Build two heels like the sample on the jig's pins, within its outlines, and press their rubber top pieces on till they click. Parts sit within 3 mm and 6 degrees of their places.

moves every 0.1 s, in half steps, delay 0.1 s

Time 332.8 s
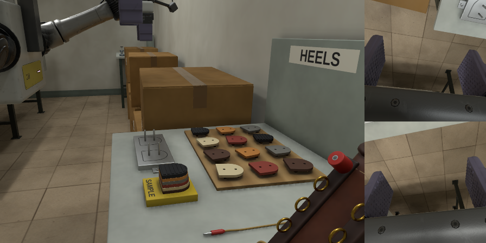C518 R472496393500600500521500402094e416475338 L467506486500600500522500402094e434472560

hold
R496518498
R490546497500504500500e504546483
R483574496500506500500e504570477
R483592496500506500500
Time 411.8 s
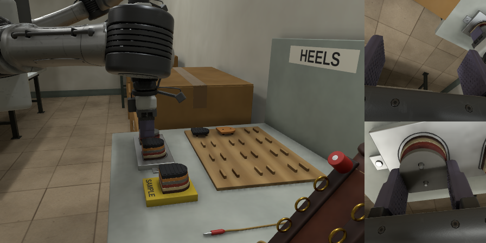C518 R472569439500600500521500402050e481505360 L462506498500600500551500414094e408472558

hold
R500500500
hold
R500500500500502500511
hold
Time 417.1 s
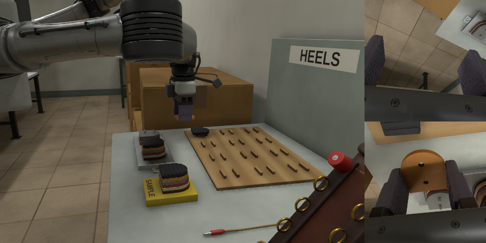C518 R496561447500600500523500403048e485500369 L462506498500600500551500414094e408473558

R405510468500502502500
R412516469500502502500
R428522474500502502500
R450520483500502502500
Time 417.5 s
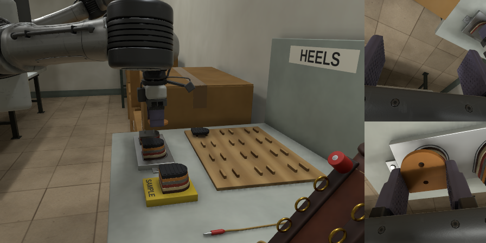C518 R477563441501600500522500402048e481502361 L462506498500600500551500414094e408473558

R477510493e498498498
hold
R502500500
hold
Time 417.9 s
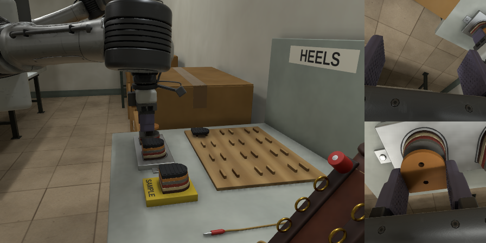C518 R472565439500600500521500402048e481503359 L462506498500600500551500414094e408472558

hold
hold
R500500500
R500502500500502500500
R498508500
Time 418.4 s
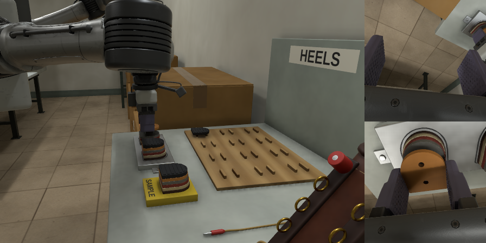C518 R472565439500600500521500402048e481503359 L462506498500600500551500414094e408472558

R498512500
R500512500
R502510500
R500510500
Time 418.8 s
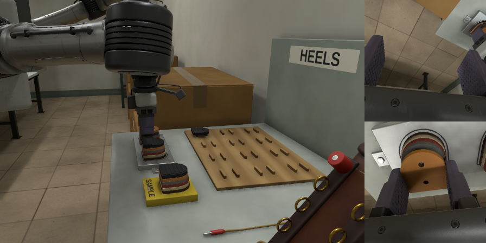C518 R472567439500600500520500402048e481504360 L462506498500600500551500414094e408472558

R500508500
R500504500
hold
hold
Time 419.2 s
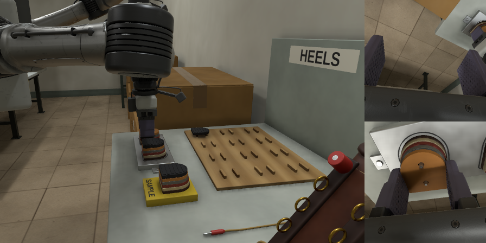C518 R472569439500600500520500402048e481504360 L462506498500600500551500414094e408472558

R500500500500500500511
hold
hold
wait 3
R505488503
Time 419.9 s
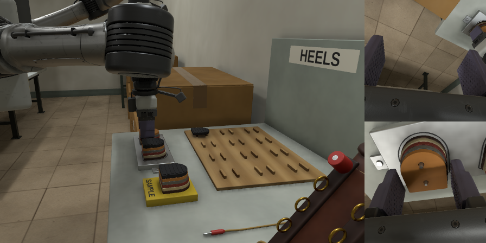C518 R472569439500600500520500402059e481504360 L462506498500600500551500414094e408472558

R513464507
R533452517
R559460531500504500500
R577478541500506500500
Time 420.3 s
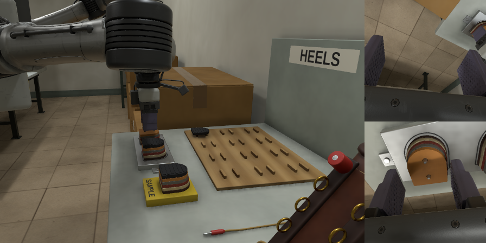C518 R475563441500600500520500402059e481502361 L462506498500600500551500414094e408472558

R583496544500506498500e520488549
R582512546500504498500
R583520544500504500500
R575524541500506500500
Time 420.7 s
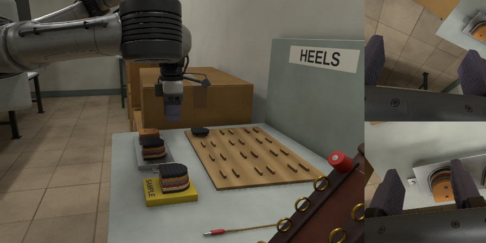C518 R492561450500600500516500401059e485500370 L462506498500600500551500414094e408472558

R564526534500506498500
R544520524500504498500
R520512510
hold
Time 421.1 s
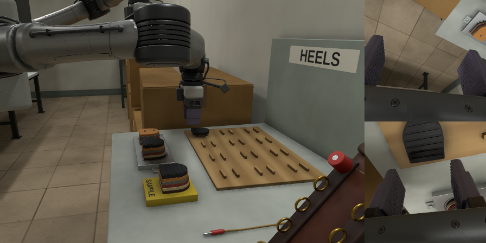C518 R506566457500600500513500401059e489503379 L462506498500600500551500414094e408472558

hold
hold
R513520497
R526538493500502500500
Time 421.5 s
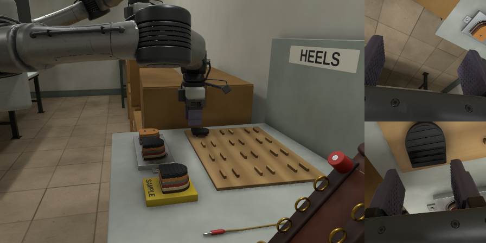C518 R506566457500600500513500401059e489503380 L462506498500600500551500414094e408472558

R522540494
R511528498e502504509
R504516501e501498504
hold
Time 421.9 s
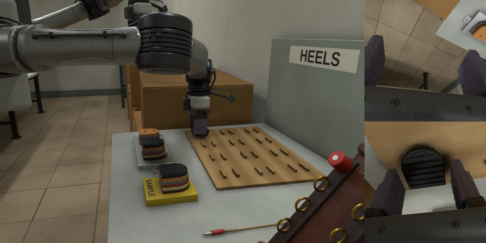C518 R510573457500600500512500401059e489506381 L462506498500600500551500414094e408473558

hold
hold
R500500500500500500460
R500500500500500500460
R500500500500500500460
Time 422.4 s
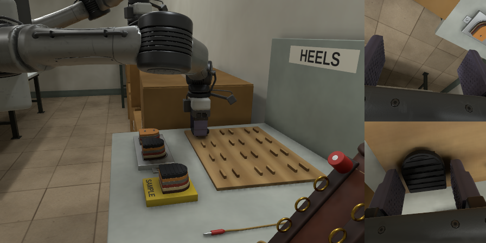C518 R510574457500600500512500401059e489506381 L462506498500600500551500414094e408472558

hold
R500500500500500500460
R500500500500500500490
R498496500500500500490
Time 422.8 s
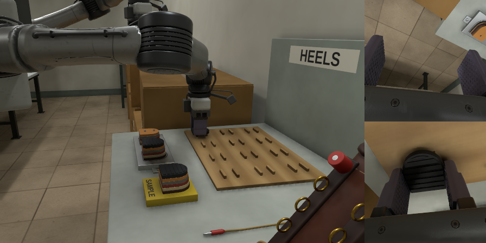C518 R510574457500600500512500401045e489506381 L462506498500600500551500414094e408472558

R487474493500500500490
R472450486500500500490
R448444475500496500500
R427450466500494500500
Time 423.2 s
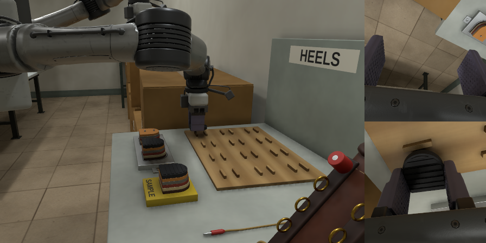C518 R508569455500600500512500401045e488504378 L462506498500600500551500414094e408472558

R412464461500494502500
R407478458500494502500e478488450
R405492457500494502500
R407504458500494502500
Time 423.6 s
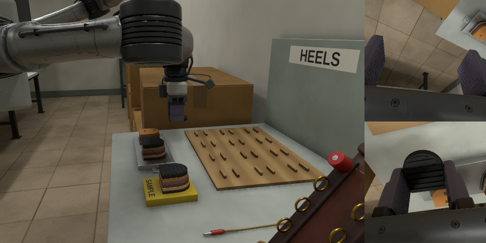C518 R490561447500600500516500401044e484500367 L462506498500600500551500414094e408472558

R420520465500494502500
R436528472498494500500
R464520484
R487506495
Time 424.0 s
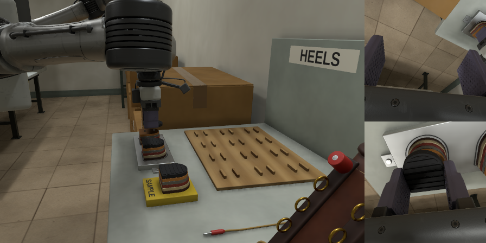C518 R473564440500600500520500402044e481503360 L462506498500600500551500414094e408472558

hold
R502500500
hold
hold
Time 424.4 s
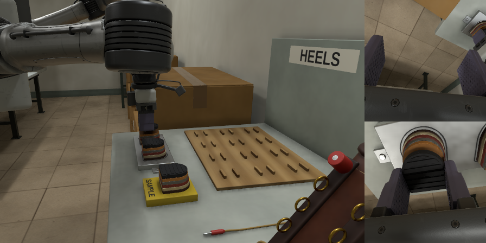C518 R472564439501600500521500402046e481503359 L462506498500600500551500414094e408472558

R500504500
R500506500
R500508500
R500510500
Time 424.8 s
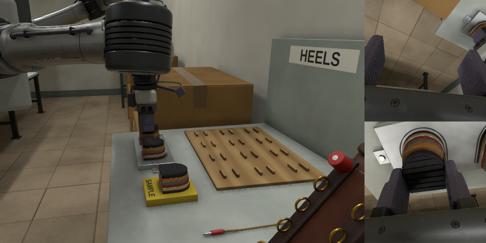C518 R472565439500600500521499402046e481504359 L462506498500600500551500414094e408472558

R500514500
R500516500
R500520500
R498526500500500502500
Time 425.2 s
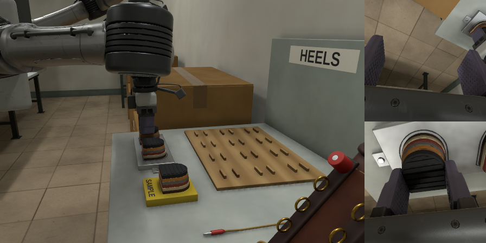C518 R472567439501600500521500402047e481504360 L462506498500600500551500414094e408472558

R498526500
R500526500
hold
hold
R500516500e502500502
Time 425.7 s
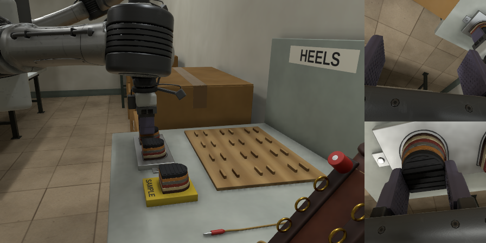C518 R472567439500600500521500402047e481504360 L462506498500600500551500414094e408473558

R500506500e500496498
R500502500e500494498
R500498500e500498500
hold
